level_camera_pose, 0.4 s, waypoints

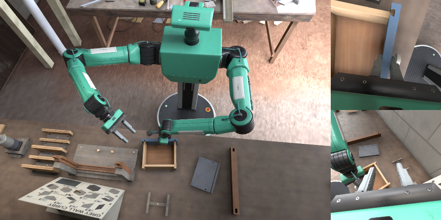R -217 878 338, 66 56 -50, -46 -23 -86, 50. L -99 1194 425, -27 96 0, 1 0 100, 18. Base. Camera 1269, -5 88 47, 100 5 0
R446719334566556450454477414050 L475799356473596500501500600018 B500500500

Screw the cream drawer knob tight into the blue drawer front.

L475799356472596501501499600032
